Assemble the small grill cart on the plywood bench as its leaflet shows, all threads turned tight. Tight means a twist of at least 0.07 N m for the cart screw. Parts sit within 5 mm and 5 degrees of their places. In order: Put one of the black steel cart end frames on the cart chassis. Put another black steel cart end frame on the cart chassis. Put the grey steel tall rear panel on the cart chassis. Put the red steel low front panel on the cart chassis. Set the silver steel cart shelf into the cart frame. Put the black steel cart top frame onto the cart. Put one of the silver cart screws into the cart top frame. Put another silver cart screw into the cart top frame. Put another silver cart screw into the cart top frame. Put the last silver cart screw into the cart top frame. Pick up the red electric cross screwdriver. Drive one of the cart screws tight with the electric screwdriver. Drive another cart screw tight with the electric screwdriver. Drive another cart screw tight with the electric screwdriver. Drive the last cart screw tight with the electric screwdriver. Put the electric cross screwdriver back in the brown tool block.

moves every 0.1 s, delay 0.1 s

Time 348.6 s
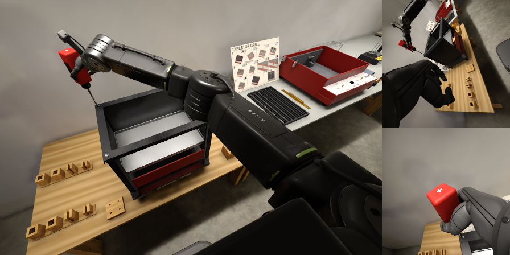C548 R400565374415552488492509599032t505517601i519560604m504564606r489573602l475563592e507553325 L355588241489598513436503423008t514475590i514445592m505463562r492467555l482467550e393525168 E477549

hold
hold
R501505500499500499500
hold
hold
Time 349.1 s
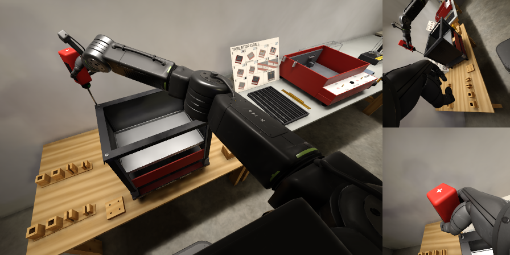C548 R400565374415552489492508599032t505517601i519560604m504564606r489574602l475563592e507553325 L355588241489598513436503423008t514475590i514445592m505463562r492467555l482467550e392525168 E477549

hold
hold
hold
Rt504539484
hold
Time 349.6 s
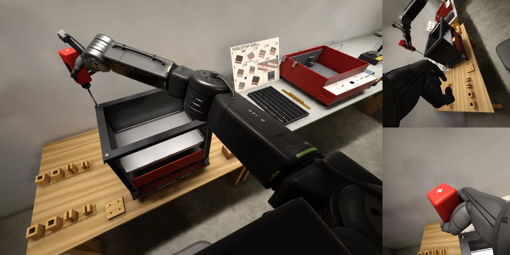C548 R400565374416552488492509599032t504517601i519560604m504564606r489574602l475563592e507553325 L355588241489598513436503423008t514475590i514445592m505463562r492467555l482467550e393525168 E477549

hold
hold
hold
hold
hold
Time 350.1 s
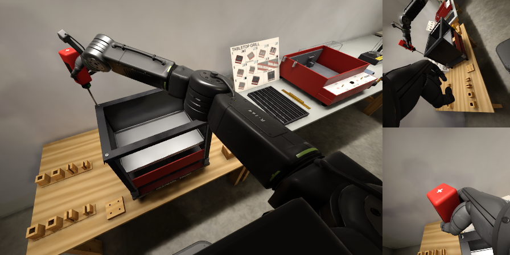C548 R400565374416552488492509599032t504517601i519560604m504564606r489574602l475563592e507553325 L355588241489598513436503423008t514475590i514445592m505463562r492467555l482467550e393525168 E477549

hold
hold
hold
hold
hold
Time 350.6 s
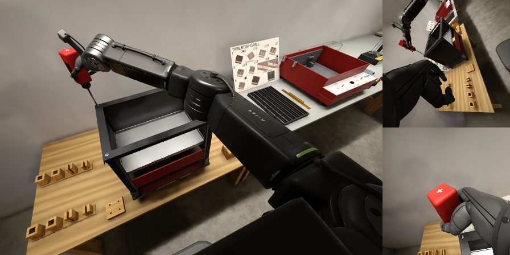C548 R400565374416552488492509599032t504518601i519560604m504564606r489574602l475563592e507553325 L355588241489598513436503423008t514475590i514445592m505463562r492467555l482467550e393525168 E477549

hold
hold
hold
hold
hold
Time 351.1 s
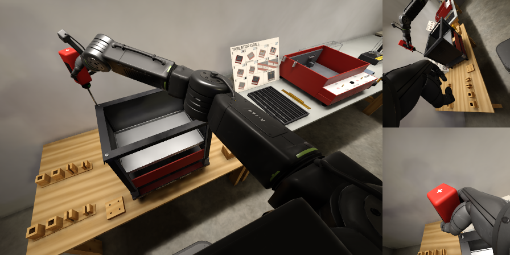C548 R400565374416552488492509599032t504518601i519560604m504564606r489574602l475563592e507553325 L355588241489598513436503423008t514475590i514445592m505463562r492467555l482467550e393525168 E477549

hold
hold
hold
R500501500
R500497500
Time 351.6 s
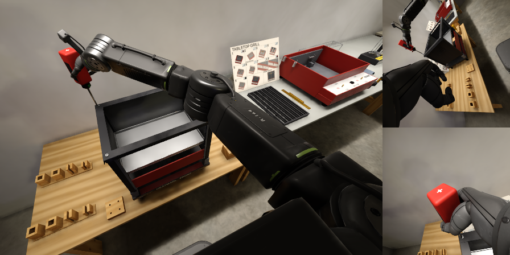C548 R400565374416552488492509599032t504518601i519560604m504564606r489574602l475563592e507553325 L355588241489598513436503423008t514475590i514445592m505463562r492467555l482467550e393525168 E477549

R501493500
R501489500
R502486499t505539485i499480495m500487495r500493499l503495500
R503485497
R503489497
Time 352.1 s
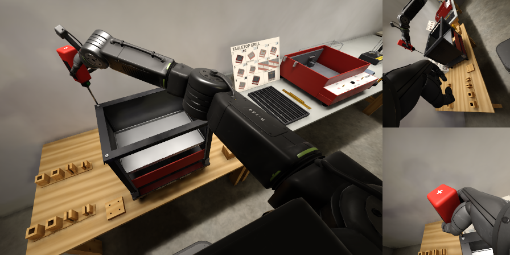C548 R400563374416553488492510599031t501518601i519560604m503564606r488574602l474564592e508551323 L356588241489599513436503423008t514475590i514445592m505463562r492467555l482467550e394525167 E477549

R503493498t508539485l503495500
hold
hold
hold
hold
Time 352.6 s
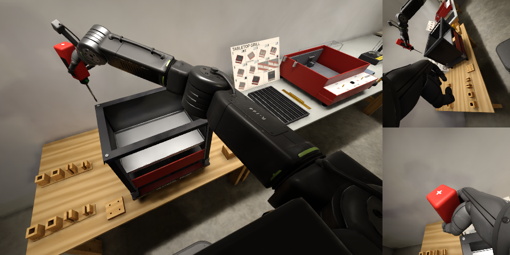C548 R400560374416552488492510599031t500518601i519560604m504564606r488575602l475565592e507550324 L356588241489599513436503423008t514475590i514445592m505463562r492467555l482467550e393525167 E477549

Rt509539485l502496500
hold
R503498498
hold
Rt510539485l501495500
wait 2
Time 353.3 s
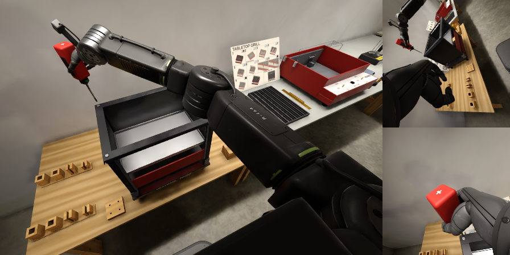C548 R400560373416552488492510599031t501518601i519560604m504564606r488574601l475565592e508550324 L356588241489599513436503423008t514475590i514445592m505463562r492467555l482467550e393525167 E477549

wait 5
R502499499
R502501499500500501500t510539484r499492500l502495500
R502503499
R502506499
R502507500500500501500
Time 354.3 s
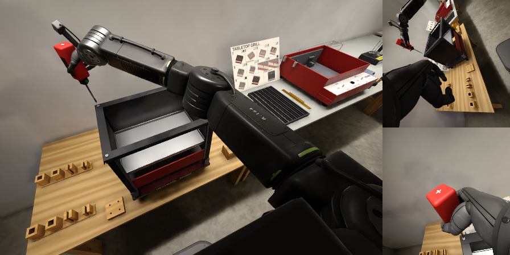C548 R400561373415552488492510599032t503518601i519560604m504564605r488574602l475564592e508551324 L356588241489599513436503423008t514475590i514445592m505463562r492467555l482467550e393525167 E477549

R502506499
R502504499
hold
hold
hold
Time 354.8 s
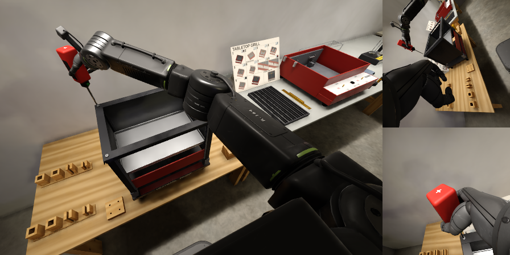C548 R400563374415551488492510599032t504518601i519560604m504564605r488574602l475564592e508552324 L356588241489599513436503423008t514475590i514445592m505463562r492467555l482467550e393525167 E477549

hold
R502498499
R502498500
R502498501
R503499501
R503500500
R503501499
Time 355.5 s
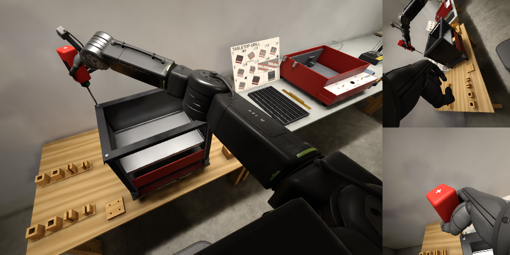C548 R400564374415551488492510599032t504518601i519560604m504564605r488574602l475564592e507552324 L356588241489599513436503423008t514475590i514445592m505463562r492467555l482467550e393525167 E477549

hold
R502501499
R502501499
R502502499
hold
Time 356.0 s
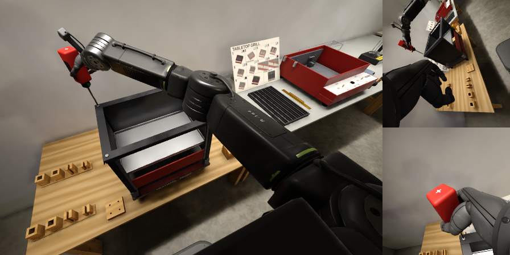C548 R400565374415551488492510599032t504518601i519560604m504564605r488574602l475564592e507553324 L356588241489599513436503423008t514475590i514445592m505463562r492467555l482467550e393525167 E477549

R503501498
R503501498
Rt507539485i498478494m500487496r501492500
R502501499
hold
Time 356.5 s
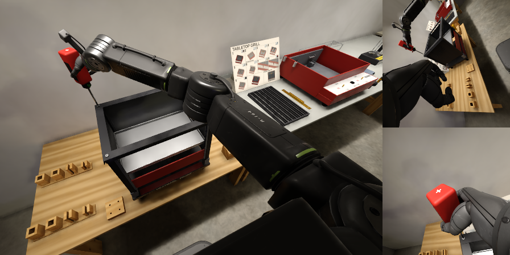C548 R400565374415551488492509599032t504518601i519560604m504564605r488574602l475564592e507553324 L356588241489599513436503423008t514475590i514445592m505463562r492467555l482467550e393525167 E477549

hold
hold
hold
hold
R502502499
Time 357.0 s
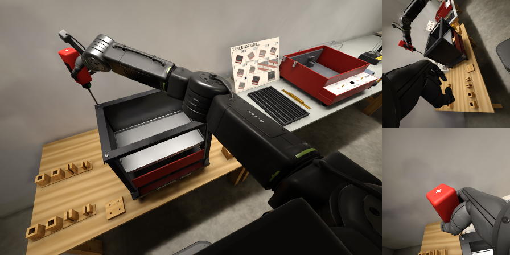C548 R400565375415551488492509599032t504517601i519560604m504563605r489574602l475564592e507553324 L356588241489599513436503423008t514475590i514445592m505463562r492467555l482467550e393525168 E477549

R502503499
R502504499
R502505499
hold
R501506500
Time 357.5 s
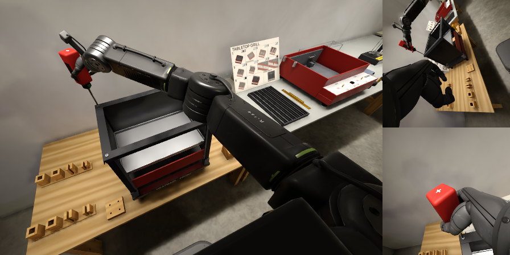C548 R400566375415551488491509599032t504518601i519560604m504564606r489574602l475564592e507554324 L356588241489598513436503423008t514475590i514445592m505463562r492467555l482467550e393525168 E477549

hold
hold
hold
hold
hold
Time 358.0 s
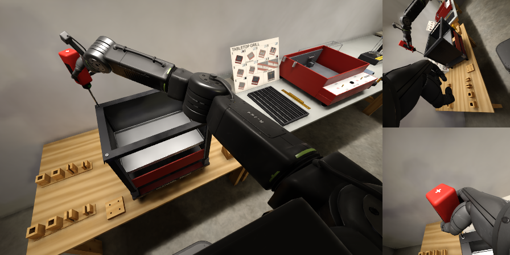C548 R400566375415551488491509599031t504518601i520560604m504563606r489574602l476564592e507554325 L355588241489598513436503423008t514475590i514445592m505463562r492467555l482467550e392525168 E477549

hold
Rt510540482i498482494m499488497r499493499l500493500
hold
Rt512541481i498484495r500493499
hold
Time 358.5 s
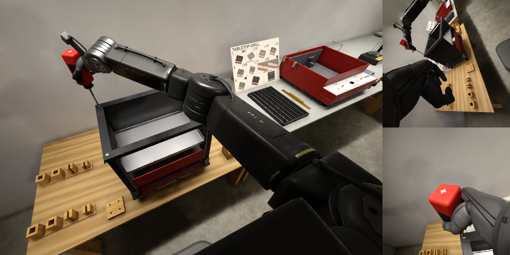C548 R400566374415551486489509599023t501520601i520553604m505558606r489570602l476566591e507554325 L356588241489598513436503423008t514475590i514445592m505463562r492467555l482467550e393525168 E477549

R503500503
R503491503t513541481l499492500
R502482503
R503473502e497480499
R512466504t517542481i497480492m499487494r501493500l502495500e504477503
R527461509501504500500e516476509
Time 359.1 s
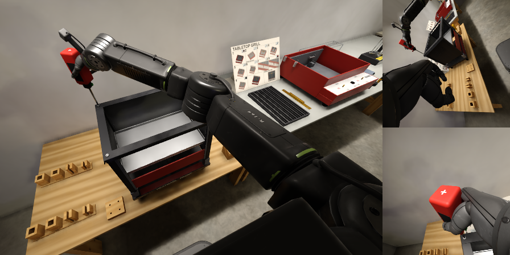C548 R400565374415551486490510599023t499519601i520553604m504558606r488570602l474565592e508553323 L356589241489599513436503423008t514475590i514445592m505463562r492467555l482467550e394525167 E477549

R543462515502506500500
R557468521502507499500
R499499488501499500500 L505497494
hold
Rt517541480r501493499l502495500
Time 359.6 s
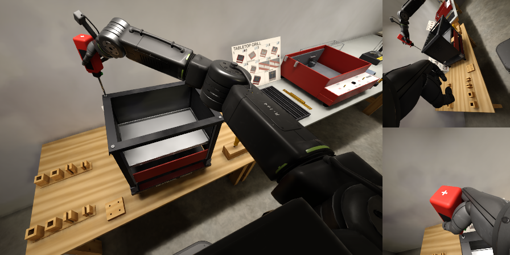C549 R411557379413548489493510599022t500520601i522552603m504559606r489571602l475567591e519550327 L357588239489599513436503423008t514475590i514445592m505463562r492467555l482467550e395524164 E477549

hold
hold
Rt512542480m500488495
hold
R505490498500500499500
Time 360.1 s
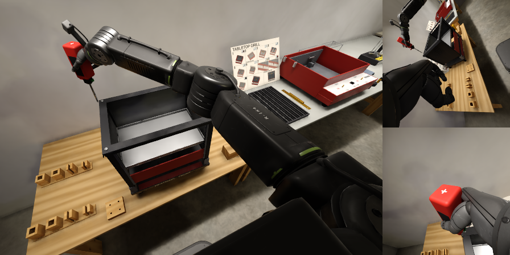C548 R403561376414550486490511599022t503520602i522552603m504558605r490570602l476565591e511551325 L356589241489599513436503423008t514475590i514445592m505463562r492467555l482467550e394525167 E477549

R506480498500501499500
R518478506500502499500
R534483516500504499500
R552490526500506498500e540498517
R562495531500507498500e547499517
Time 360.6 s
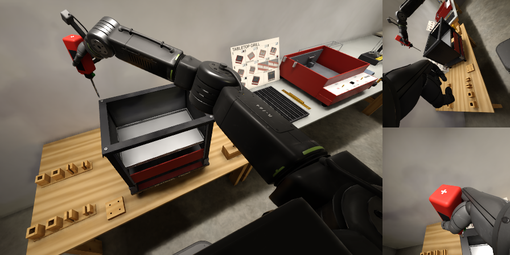C548 R407556378415551488492511599022t503520602i523552603m505558605r490570602l476565591e513549327 L356589241489599513436503423008t514475590i514445592m505463562r492467555l482467550e394525168 E477549

R566497532500508498500e548500515
R566498532500507498500t512541480i494483493e547500512
R566498531500508498500
R565498532501507498500
R566498532501508498500t512541481i499479492m500491497
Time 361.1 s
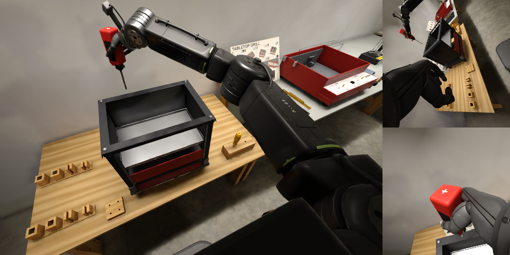C548 R430555391415553497503511599022t502520602i518554603m504556605r489570602l475565591e532549333 L356588240489599513436503423008t514475590i514445592m505463562r492467555l482467550e393525167 E477549

R566498533500508498500
R567498533500508498500e537498501
R566498532500507498500
R566498532501507498500t511541481i500478492r500494500
R565498532500508498500 L501499499
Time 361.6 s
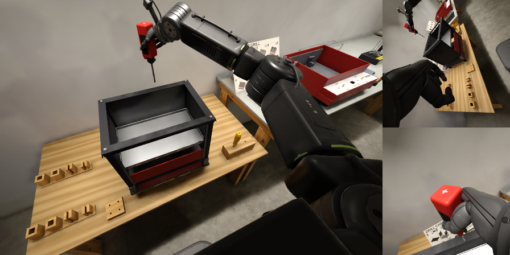C548 R456555404416555506514510599022t501520602i517554603m504555604r490569602l475565591e548549334 L356588241489599513436503423008t514475590i514445592m505463562r492467555l482467550e393525167 E477549

R565498532500508498500
R564498532500508498500
R554504526500507498500m499493498
R541510519e512503498
R524515510501503499500e509505498
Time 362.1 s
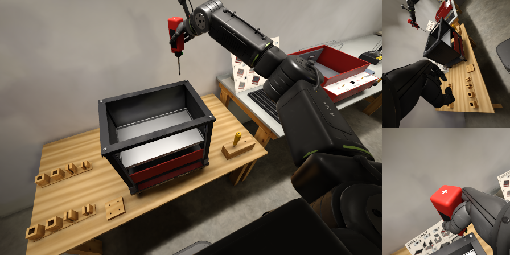C548 R482555419419557515525510596022t500520601i517554603m504555605r489569602l475565591e559550332 L355588241489599513436503423008t514475590i514445592m505463562r492467555l482467550e393525167 E477549

R512517505e505505499
R504512500
R502507499
hold
Rt511541481i500478491l502496500
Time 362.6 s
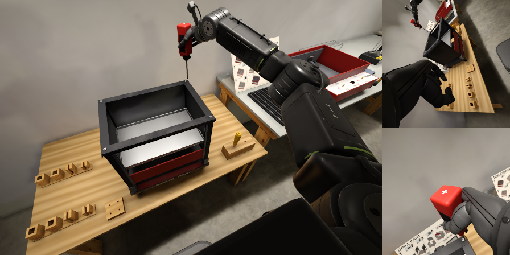C548 R486560421420557517527509596022t500520601i516554603m503555605r489569602l474565591e561551332 L355588241489599513436503423008t514475590i514445592m505463562r492467555l482467550e393525167 E477549

hold
hold
Ri497485495r499494499
Ri496487496l500494501
hold
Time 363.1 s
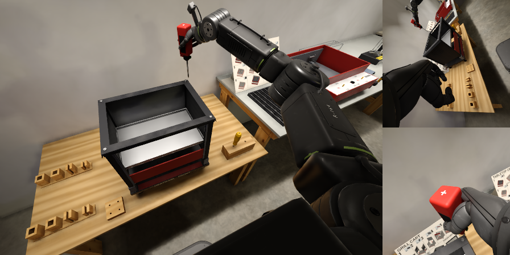C548 R486561421420557517527509596020t498521601i521551602m504555605r490570602l475567591e561551332 L355588241489599513436503423008t514475590i514445592m505463562r492467555l482467550e393525167 E477549

R500498499t513540482i497482494
Ri498480492l502495500
hold
Ri500478491
hold
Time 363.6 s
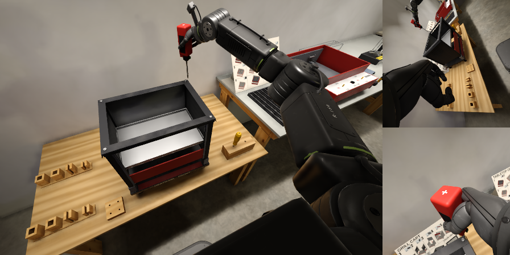C548 R486561421420557517527509596022t498520601i516554603m503556605r488570602l474566592e560551332 L355588241489599513436503423008t514475590i514445592m505463562r492467555l482467550e393525167 E477549

hold
Ri503476490m501495498r500495500
hold
hold
Ri500480493l501495500
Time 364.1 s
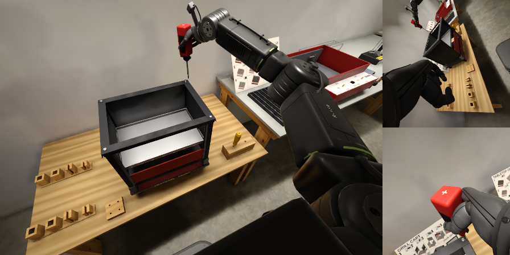C548 R486561421420557517527509596021t498520601i517553603m503555604r488569602l474566591e560551332 L355588241489599513436503423008t514475590i514445592m505463562r492467555l482467550e393525167 E477549

hold
hold
R502499498500500501500i500478492m500495499
R501499498
R501500498501500503500
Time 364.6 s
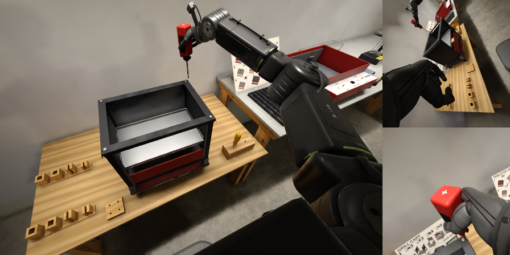C548 R486561421419557517527509596021t498520601i519553603m504555605r488569602l474566591e561552332 L355588241489599513436503423008t514475590i514445592m505463562r492467555l482467550e393525167 E477549

R500500498502500504500i497484494
R500501498502500504500
R500500497502500504500
Rt514540482i498482493
hold
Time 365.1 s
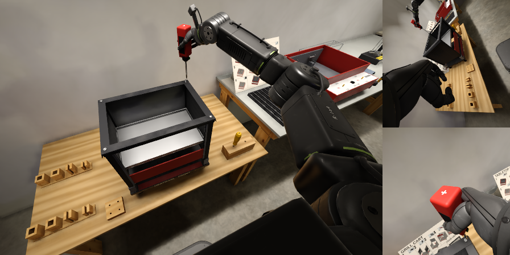C548 R485561421417553518526508596021t498521601i519553603m504555605r489570602l474567591e562553332 L355588241489599513436503423008t514475590i514445592m505463562r492467555l482467550e393525167 E477549

hold
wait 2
R501498499
R500498499
hold
R500499499
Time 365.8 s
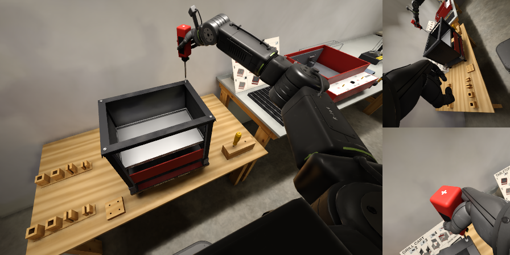C548 R485561421416552518526508596021t498521601i519553603m504555605r489569602l474567591e562553332 L355588241489599513436503423008t514475590i514445592m505463562r492467555l482467550e393525167 E477549

R500500499
R501501499
R501501498
R502501498t515540481r498494499
R502501498
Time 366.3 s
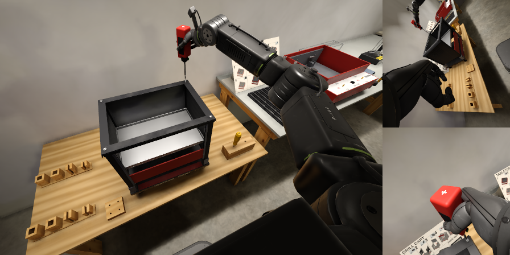C548 R484562421416552518526508596021t498521601i519553603m504555605r489569602l474567591e562554332 L355588241489599513436503423008t514475590i514445592m505463562r492467555l482467550e393525167 E477549

R502501499
R501501499
R501501499
R501501498
hold
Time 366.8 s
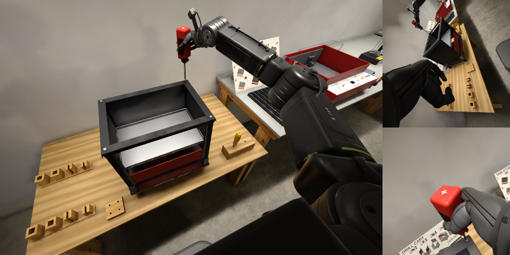C548 R484563421416552518526508596021t499521601i519553603m504555605r488569602l474566591e562554332 L355588241489599513436503423008t514475590i514445592m505463562r492467555l482467550e393525167 E477549

hold
R501500499
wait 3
R501501498
R501504498
R501505499
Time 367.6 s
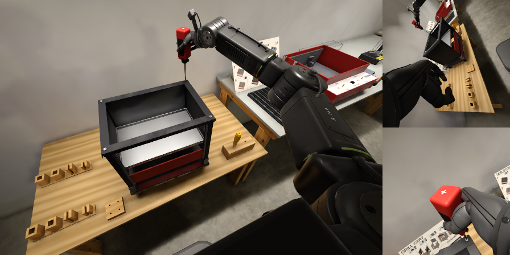C548 R484564421416552518526508596021t499521601i519553603m504555605r488569602l474566591e562555332 L355588241489599513436503423008t514475590i514445592m505463562r492467555l482467550e393525167 E477549

R501505499
R501506500
hold
hold
hold
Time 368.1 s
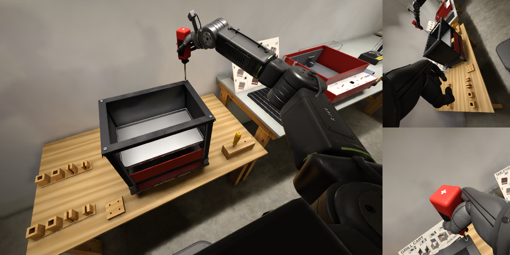C548 R484564421417552519526507596021t500521601i519553603m504555605r488570602l475566591e561555333 L355588241489598513436503423008t514475590i514445592m505463562r492467555l482467550e392525168 E477549

R501506500
hold
hold
hold
R501506500
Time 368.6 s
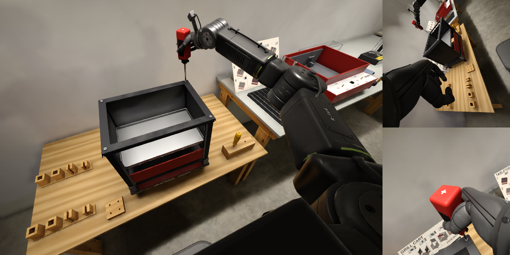C548 R484564421417552519526507596020t500521601i519553603m504555605r488570602l475566591e561555333 L355588241489598513436503423008t514475590i514445592m505463562r492467555l482467550e392525168 E477549

hold
hold
hold
R501506500
hold
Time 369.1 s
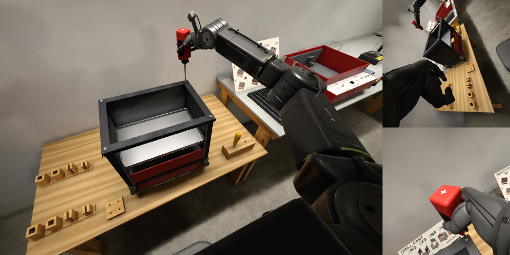C548 R484564421417552519526507596020t500521601i519553603m504555605r488570602l475566591e561555332 L355588241489598513436503423008t514475590i514445592m505463562r492467555l482467550e392525168 E477549

R502506500
Rt512540482m499495499r500494499l499495501
hold
R501506500
hold
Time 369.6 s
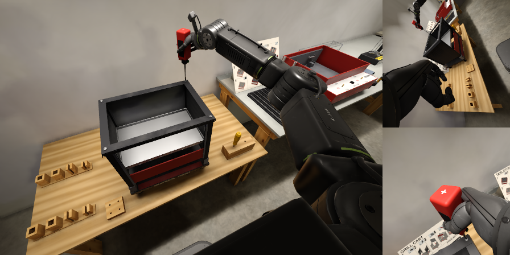C548 R485564421417552519526507596021t500521601i519553603m504556605r488570602l474567592e562555332 L355588241489598513436503423008t514475590i514445592m505463562r492467555l482467550e392525168 E477549

R501507500
hold
hold
hold
hold
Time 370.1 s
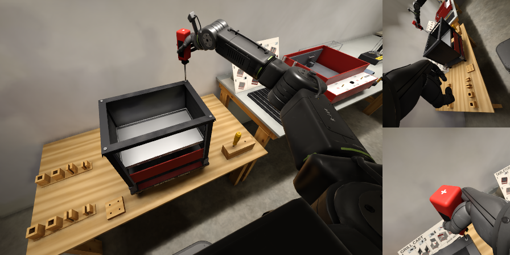C548 R484565421417552519526507596021t500521601i519553603m504556606r489570602l474567592e562555333 L355588241489598513436503423008t514475590i514445592m505463562r492467555l482467550e392525168 E477549

hold
R501507500
hold
hold
hold
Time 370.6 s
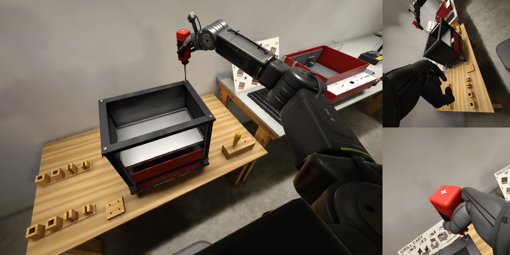C548 R484565421417552519526507596021t500521601i519553603m504556606r489570602l474567592e562555333 L355588241489598513436503423008t514475590i514445592m505463562r492467555l482467550e392525168 E477549

R501506501
hold
hold
hold
R502506500
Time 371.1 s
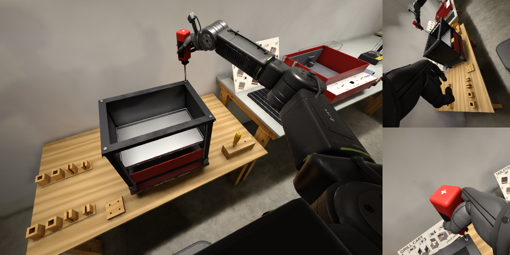C548 R484565421417552519526507596021t500521601i519553603m504556606r489570602l474567592e562556333 L355588241489598513436503423008t514475590i514445592m505463562r492467555l482467550e392525168 E477549

hold
Rm499494498l499496500
hold
hold
hold
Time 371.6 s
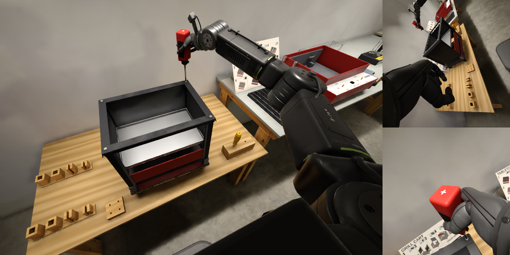C548 R484565421416552517525508597021t498521601i520553603m503556605r489570602l474567592e562556332 L355588241489599513436503423008t514475590i514445592m505463562r492467555l482467550e393525168 E477549

hold
hold
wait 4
R504504502
R504502502
R504499502
